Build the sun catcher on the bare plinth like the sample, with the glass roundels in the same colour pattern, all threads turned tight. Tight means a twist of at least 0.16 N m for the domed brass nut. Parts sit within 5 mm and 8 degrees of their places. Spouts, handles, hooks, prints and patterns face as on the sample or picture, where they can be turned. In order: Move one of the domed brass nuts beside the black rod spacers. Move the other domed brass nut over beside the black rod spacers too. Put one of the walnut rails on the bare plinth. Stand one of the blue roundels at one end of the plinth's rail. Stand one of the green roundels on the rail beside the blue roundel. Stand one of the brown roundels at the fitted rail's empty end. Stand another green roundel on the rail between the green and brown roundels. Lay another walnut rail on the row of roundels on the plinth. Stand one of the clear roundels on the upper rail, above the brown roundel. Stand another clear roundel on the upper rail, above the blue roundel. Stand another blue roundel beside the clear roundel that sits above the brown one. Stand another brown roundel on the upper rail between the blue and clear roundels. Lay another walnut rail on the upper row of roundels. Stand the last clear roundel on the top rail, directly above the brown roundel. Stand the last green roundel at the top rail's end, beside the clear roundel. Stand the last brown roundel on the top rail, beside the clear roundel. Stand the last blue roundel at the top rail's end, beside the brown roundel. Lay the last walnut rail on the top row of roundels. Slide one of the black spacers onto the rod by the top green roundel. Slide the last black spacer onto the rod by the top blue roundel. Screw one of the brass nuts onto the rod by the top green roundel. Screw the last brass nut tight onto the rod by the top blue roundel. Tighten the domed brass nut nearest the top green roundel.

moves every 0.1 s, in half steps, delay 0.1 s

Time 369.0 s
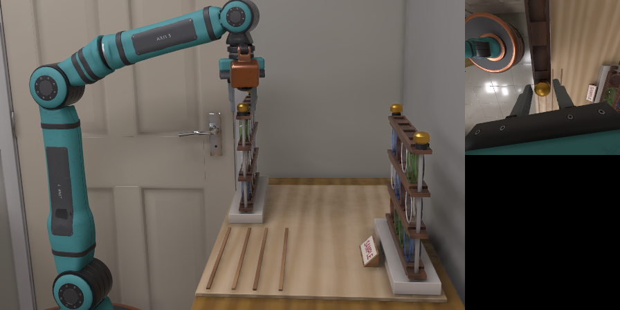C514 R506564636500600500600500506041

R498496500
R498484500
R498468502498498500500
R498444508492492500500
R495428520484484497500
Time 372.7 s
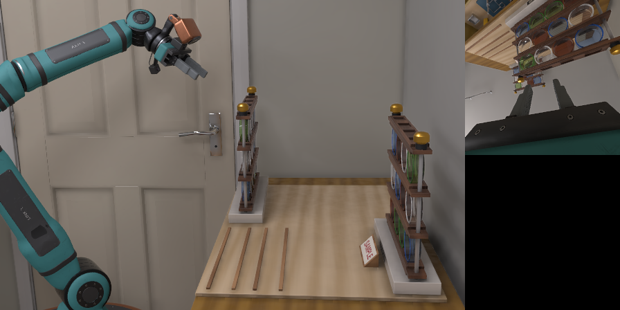C514 R478546679574558465543501590041

done
